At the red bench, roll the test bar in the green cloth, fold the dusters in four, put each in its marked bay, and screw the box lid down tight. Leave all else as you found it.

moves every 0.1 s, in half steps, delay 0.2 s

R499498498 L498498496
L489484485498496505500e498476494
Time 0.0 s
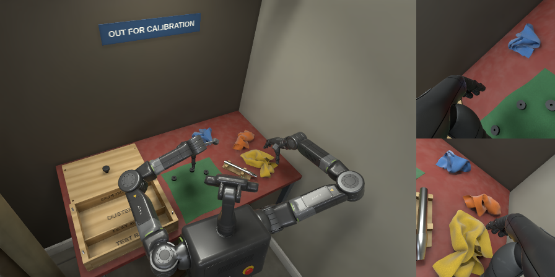C544 R608759493500600500460500592096t515488623i521606624m504606625r487607622l472604602e655701403 L499752472500600500540500408096t515512623i521394624m504394625r487393622l472396602e443733414

L473462466494492511500e490438482
R498496496 L460446452492488516500e485412469
L455442445491488519500e486406462
L456442447491488519500e490408456
L457444449491486519500e496412454
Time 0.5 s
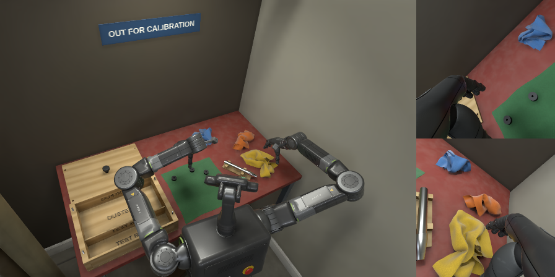C544 R608759493500600500460500592096t515488623i521606624m504606625r487607622l472604602e655701403 L493745466491600495545500411096t515512623i521394624m504394625r487393622l472396602e441722411

L458444451491486519500e501416452
R499496498 L458442451491488519500e506418448
L457444449491488519500e508420442
L454444448491488519500e511424439
L457444449491488519500e516430439
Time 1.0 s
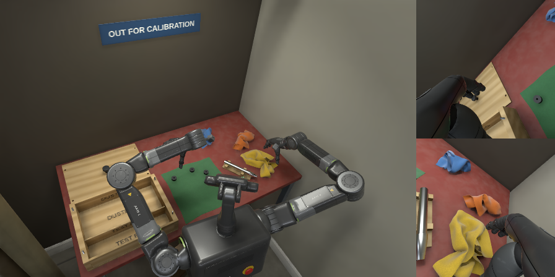C544 R608759493500600500460500592096t515488623i521606624m504606625r487607622l472604602e655701403 L481731453476596485555501417096t515512623i521394624m504394625r487393622l472396602e440700398

L457444449491486519500e516438441
L457446449491486519500e522442439
L456446451491488519500e525444435
L467458462495492513500e520458450
L483478481499496507500e511480476
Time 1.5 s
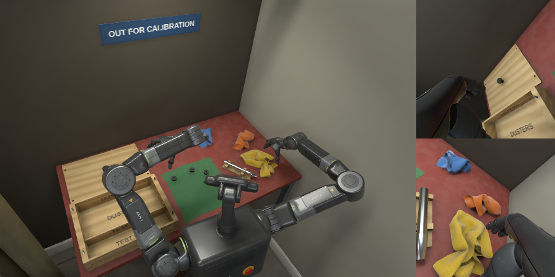C544 R608759493500600500460500592096t515488623i521606624m504606625r487607622l472604602e655701403 L469717439462589474564505423096t515512623i521394624m504394625r487393622l472396602e444682382

L494496496499498503500
hold
hold
hold
hold
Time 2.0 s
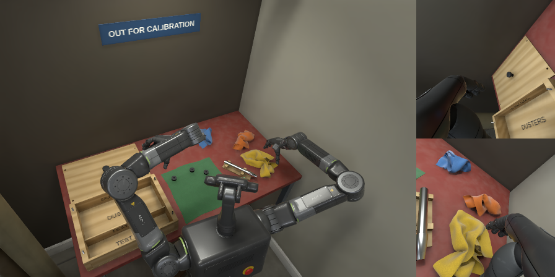C544 R608759493500600500460500592096t515488623i521606624m504606625r487607622l472604602e655701403 L466713436459586471566507425096t515512623i521394624m504394625r487393622l472396602e446677376

L498498496
hold
L497498497
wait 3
Lm500502500
Li498500500m500519499r500511501l500502501
Li496500500m500544485r500542494l502524507
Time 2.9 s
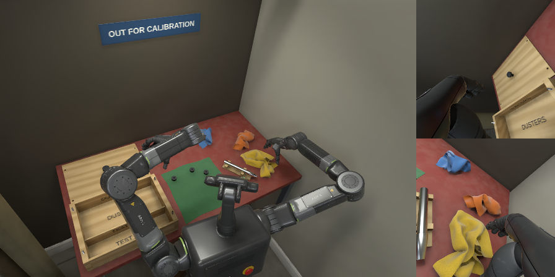C544 R608759493500600500460500592096t515488623i521606624m504606625r487607622l472604602e655701403 L466712436459586471566507425096t515512623i521394624m504394625r487393622l472396602e446677375

Li495500500m502555462r502563467l506554496
Lm502541456r503550448l507561468
Li498500500m502517469r502523457l505538455
Ll501511465
Lm500501494l500500486
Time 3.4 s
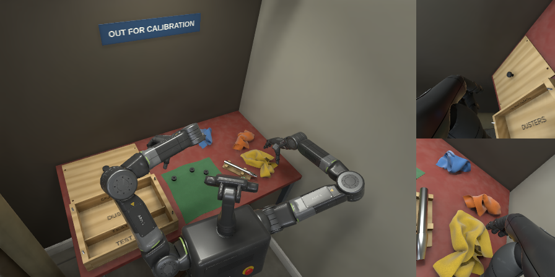C544 R608759493500600500460500592096t515488623i521606624m504606625r487607622l472604602e655701403 L466712436459586471566507425071t515512623i516396624m506455585r490460580l478459586e446677375

L499500498i500501500m500500496r500499495l500499494
L504516509502506495500t500494501i500506501e501498497
L511540526505516487500t500489501i500511501e494502496
L513558536507522480500t500488501i500514501e480514504
L514562539506524478500t500487500i500514500e469526515
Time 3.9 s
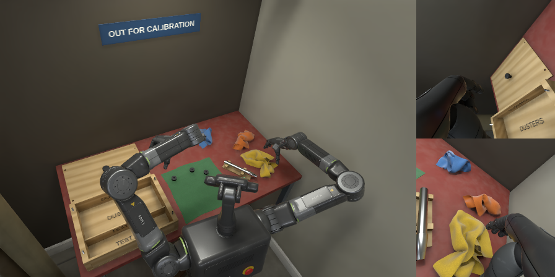C544 R608759493500600500460500592096t515488623i521606624m504606625r487607622l472604602e655701403 L467715437460588473564506423066t515509624i516399625m506456575r490460566l478461560e446677375

L515564541506524478500t500487500i500513500e465532519
L515562541509524479500t500487500i500506500e463540524
L517562541509524479500t500494500i500506500e459548526
L515564541508526477500t500496500
L515564541508526477500t500497500
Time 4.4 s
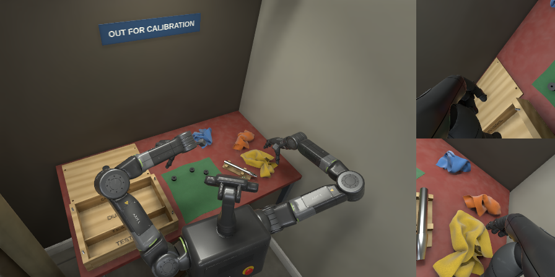C544 R608759493500600500460500592096t515488623i521606624m504606625r487607622l472604602e655701403 L472732448472595486547500412036t515489624i516418625m506456575r490460566l478461560e439684379

L515562541508524477500t500491499i500509499m500500499r500500499l501500499
L514562539509524479500t500499500i500501500r501500500l501500500
L514564539509524479500t500493500i500507500r500500499l500500499
L513566536507522480500t500503501i500496501r500500501l500499500e474550515
L509570533506518482500t500502500m500500501l500499500e478548514
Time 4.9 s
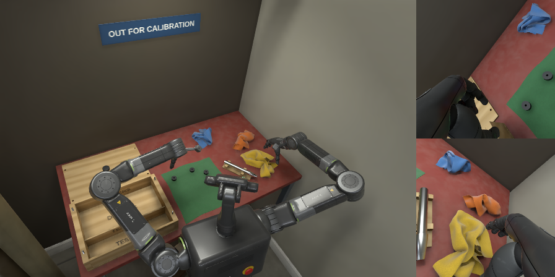C544 R608759493500600500460500592096t515488623i521606624m504606625r487607622l472604602e655701403 L477749460489599496526499403027t515483624i516425625m506456574r490460566l479461560e429697385

L505576526503512488500l500500501e483546516
L500580522502506495500e492542523
L499582518e497540525
L499584513r500500499e500540526
L499564509e498528516
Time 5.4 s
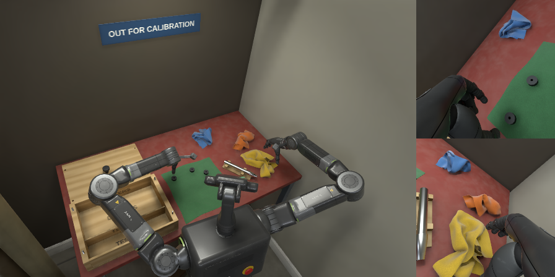C544 R608758493500600500460500592096t515488623i521606624m504606625r487607622l472604602e655701403 L479768468500600499514500401030t515484624i516422626m506456575r490460567l478461560e424710390

L497526503e502514510
Le501502502
hold
hold
L499498498
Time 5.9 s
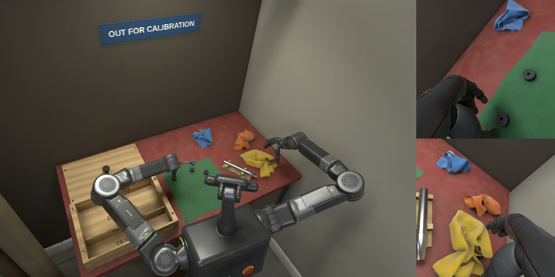C544 R608759493500600500460500592096t515488623i521606624m504606625r487607622l472604602e655701403 L479779470500600500514500401030t515484624i516422626m506456575r490460566l478461560e424716393

L501502497
L501508497
L500510496
L501510497
L501510497
L501510497502498499500
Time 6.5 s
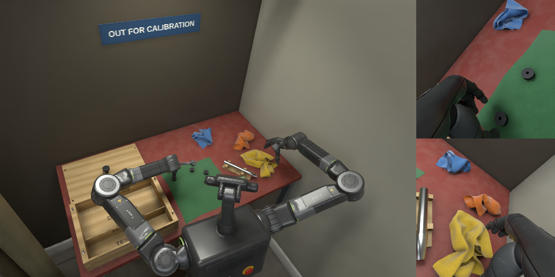C544 R608759493500600500460500592096t515488623i521606624m504606625r487607622l472604602e655701403 L480781470500600500514500401030t515484624i516422626m506456575r490460566l478461560e424716394

L501510497
L501510497
L499510498
L499510498
L499510498
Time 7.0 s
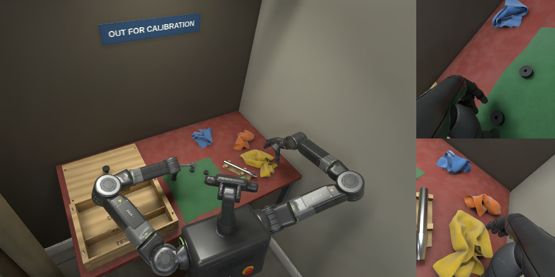C544 R608759493500600500460500592096t515488623i521606624m504606625r487607622l472604602e655701403 L480784470500600500515500401030t515484624i516422626m506456575r490460566l478461560e424718395

L498510496
L498510496
L499510498
L499510498
L499510498
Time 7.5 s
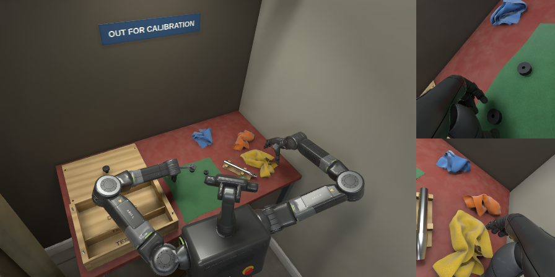C544 R608759493500600500460500592096t515488623i521606624m504606625r487607622l472604602e655701403 L480787470500600500515500401030t515484624i516422626m506456575r490460566l478461560e424720395

L499510498
L499508498
L499508498
L498508496
L498508496
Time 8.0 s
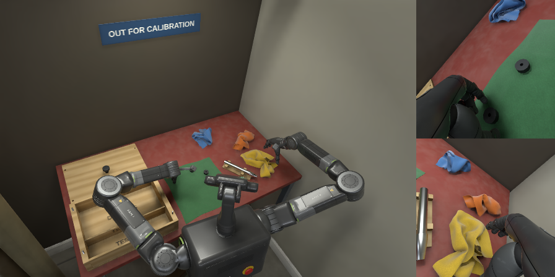C544 R608759493500600500460500592096t515488623i521606624m504606625r487607622l472604602e655701403 L480790470500600500515500401030t515484624i516422626m506456575r490460566l478461560e424721396

L499506498
L499506498
L499508498
L499498498i499500500
hold
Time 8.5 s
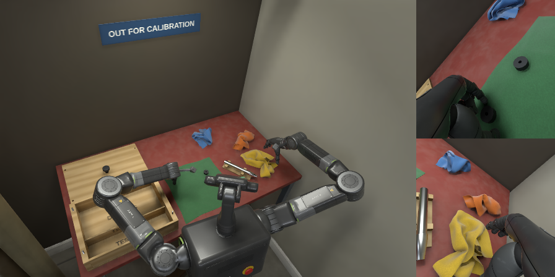C544 R608759493500600500460500592096t515488623i521606624m504606625r487607622l472604602e655701403 L480792470500600501515501401030t515485624i516422626m506456575r490460566l478461560e424723396

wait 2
L498498496
hold
Lt500497500i500503499
L499496498t500492500i500509500
L499494498t500488500i500512500
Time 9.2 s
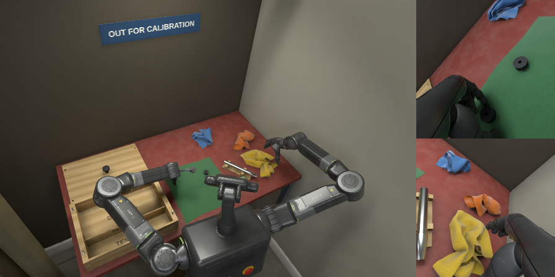C544 R608759493500600500460500592096t515488623i521606624m504606625r487607622l472604602e655701403 L480792470500600500515500401030t515485624i515422626m506456575r490460566l478461560e424723396

L499494498500502500500t500489500i500512500
Lt500495500i500506500
Lt500502500i500502500
Lt500498499i501505498m500500499l501500499
Lt501492498i502510497m500500497r500500497l501500497
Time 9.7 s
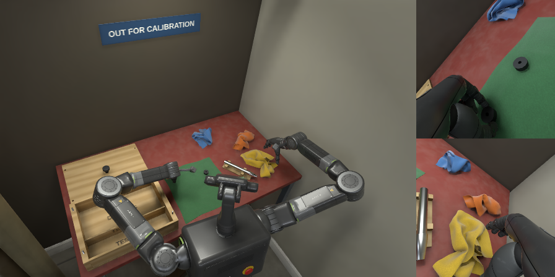C544 R608759493500600500460500592096t515488623i521606624m504606625r487607622l472604602e655701403 L480792470500600500514500401014t515474625i515433626m506456575r490460566l478461560e424723396

Lt501488497i502511497
Li501509498m500500497r500500497l501500497
Li501509498m500500497r500500497l501500497
Lm500500497
Li501510497m500500497r500500497l500500498
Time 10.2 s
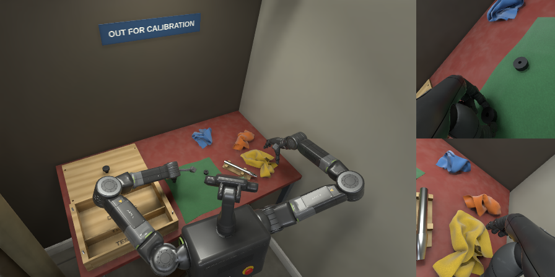C544 R608759493500600500460500592096t515488623i521606624m504606625r487607622l472604602e655701403 L480792470500600500514500401013t515474624i516435625m506456572r490460563l479461557e424723396

Lm500500497r500500497l500500498
hold
Lm500500497r500499498l500499498
L497482499
L494452502500498500500m500500497
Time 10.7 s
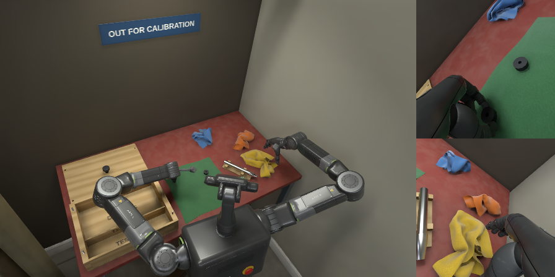C544 R608759493500600500460500592096t515488623i521606624m504606625r487607622l472604602e655701403 L480792470500600500514500401013t515473624i515435625m506456567r491460558l479461553e424723396

L482442514500496500500m500499498r499499499l500499499
L463460531500494500500
L447484544498494501500e500500500
L440494549500492500500t502490498r500499499l500499499e502504504
L439498552500492500500e503508507
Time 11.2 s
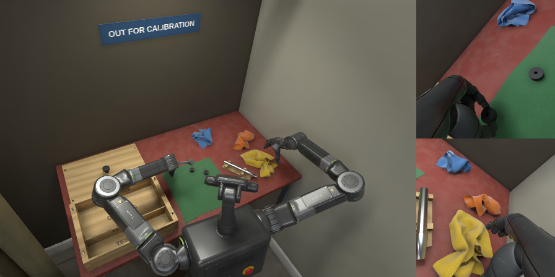C544 R608759493500600500460500592096t515488623i521606624m504606625r487607622l472604602e655701403 L475783475500600500517500402013t515473624i515435625m506455563r490459557l478459552e424720395

L440500549500492500500e504512509
L443496550502492499500e507510512
L442494548502492499500
L440500549500492500500
L440498549503492501500
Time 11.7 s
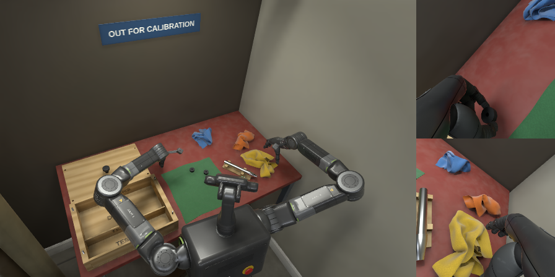C544 R608758493500600500460500592096t515488623i521606624m504606625r487607622l472604602e655701403 L460783488500600499524499403013t516474624i515436625m506455563r490458556l478458551e425721397

L442498548503494501500
L442498548501492502500
L450512541
L466538527502496499500e515526520
L482544514502498499500
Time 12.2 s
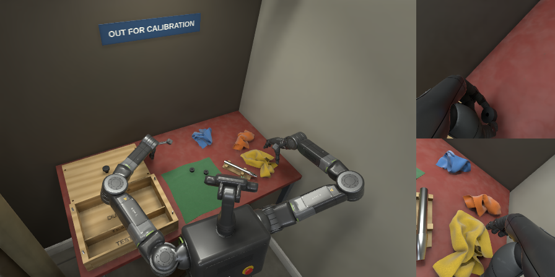C544 R608759493500600500460500592096t515488623i521606624m504606625r487607622l472604602e655701403 L445783502500600499531499405013t516474624i515436625m506455563r490458556l478458551e428727402

L491524504
hold
hold
hold
hold
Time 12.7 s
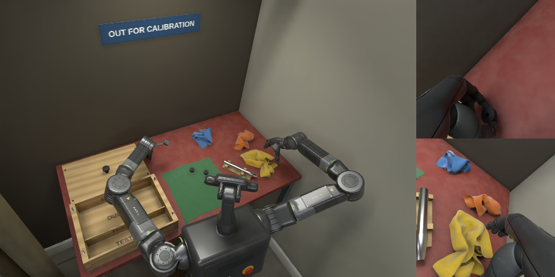C544 R608759493500600500460500592096t515488623i521606624m504606625r487607622l472604602e655701403 L442790505500600499532499405013t516474624i515436625m506455563r490458556l478458551e430731405

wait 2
L499502498
L499504498
L499504498
L499504498
L500504496t500489498r500499500
L500504496
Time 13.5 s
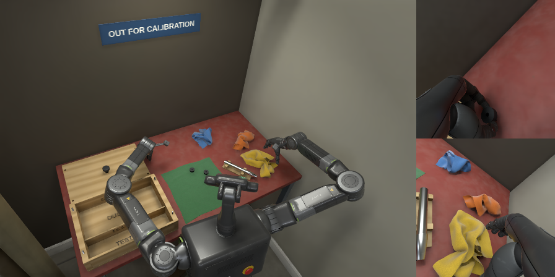C544 R608759493500600500460500592096t515488623i521606624m504606625r487607622l472604602e655701403 L442791505500600500532500405013t516474624i515436625m506455563r490458556l478458551e430732405

L499504498
L497504499
L499504498
L498498496
hold
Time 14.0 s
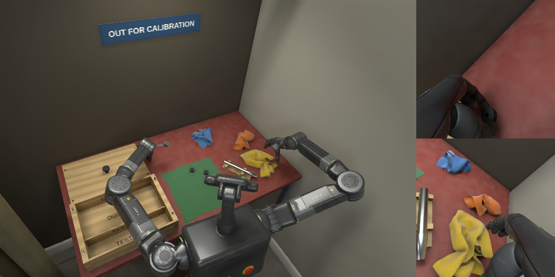C544 R608759493500600500460500592096t515488623i521606624m504606625r487607622l472604602e655701403 L442792505500600500532500405013t515473624i515435625m506455563r490457556l478458551e430732405

hold
L499498498
hold
hold
Lt501495499i501505499
